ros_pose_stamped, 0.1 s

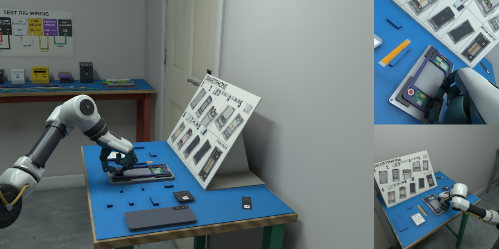R 426 -343 27, -1 -1 -100, 65 -76 0, 10, tips 18 29 107, 18 63 108, 6 45 62, -10 43 56, -22 42 51. Base. Camera -439 -890 480, 89 35 -28, 38 -92 4
pose: {position: {x: 0.4256, y: -0.3426, z: 0.0270}, orientation: {x: 0.939, y: 0.344, z: -0.005, w: 0.003}}
gripper: {position: 0.0099}
thumb: {thumb_x: 0.0178, thumb_y: 0.0292, thumb_z: 0.1070}
index: {index_x: 0.0178, index_y: 0.0629, index_z: 0.1084}
middle: {middle_x: 0.0061, middle_y: 0.0453, middle_z: 0.0625}
ring: {ring_x: -0.0101, ring_y: 0.0425, ring_z: 0.0560}
little: {little_x: -0.0221, little_y: 0.0417, little_z: 0.0508}
base: {forward: 0.0000, left: 0.0000, turn_left: 0.000}

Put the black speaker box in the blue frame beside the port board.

pose: {position: {x: 0.4290, y: -0.3428, z: 0.0234}, orientation: {x: 0.943, y: 0.332, z: 0.001, w: 0.003}}
gripper: {position: 0.0000}
thumb: {thumb_x: 0.0177, thumb_y: 0.0334, thumb_z: 0.1047}
index: {index_x: 0.0190, index_y: 0.0561, index_z: 0.1051}
middle: {middle_x: 0.0062, middle_y: 0.0446, middle_z: 0.0633}
ring: {ring_x: -0.0106, ring_y: 0.0420, ring_z: 0.0566}
little: {little_x: -0.0215, little_y: 0.0418, little_z: 0.0514}
base: {forward: 0.0000, left: 0.0002, turn_left: 0.000}
